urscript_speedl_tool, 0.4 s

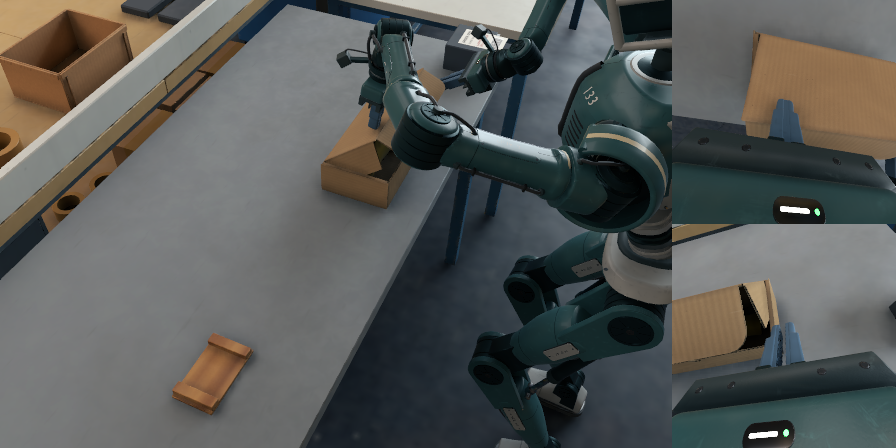R 243 925 1349, -73 58 37, 43 -3 90, 7. L 73 873 1140, -13 99 7, 47 0 88, 0. Base. Camera 1046, -1 72 70, 100 1 0

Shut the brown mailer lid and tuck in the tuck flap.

speedl(in_tool([0.051, -0.063, -0.134, 0.16, -0.50, -1.24]), a=5) # right
rq_move(255) # right
speedl(in_tool([0.000, 0.000, 0.000, 0.00, 0.00, 0.00]), a=5) # left
rq_move(255) # left
set_base([0.000, 0.000, 0.000])
